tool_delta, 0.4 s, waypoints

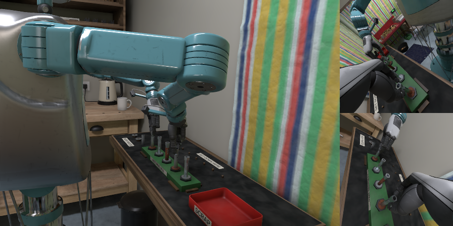R 35 306 846, 0 100 -1, 37 1 93, 12, tips 15 28 124, 15 66 125, 6 43 74. L -62 306 1050, 0 100 0, -31 0 95, 12, tips 15 -28 124, 15 -66 126, 6 -43 74. Base. Camera 422, 1 21 98, 100 -4 0

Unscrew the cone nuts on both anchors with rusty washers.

R499501499499501598501t500501500i500500500m500500500 L501499500500500597499t500500500i500500500m500500500 B500500500
